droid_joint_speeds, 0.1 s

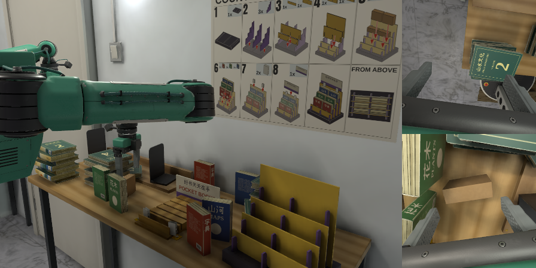R joints 86 17 -101 105 85 -79 -24, 484 15 882, -2 1 -100, 93 37 -2, 94. L joints 134 85 -118 114 -81 102 -151, 442 491 1096, 1 0 -100, 0 -100 0, 110. Torso joints 628. Base. Camera -147 -945 1283, 70 67 -24, 69 -73 -1

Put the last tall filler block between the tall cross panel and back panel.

[-0.11, -0.01, -0.07, -0.05, -0.12, 0.07, -0.01, 0.14, 0.00, 0.00, 0.00, 0.00, 0.00, 0.00, 0.00, 0.00, 0.000, 0.000, 0.000, 0.00]
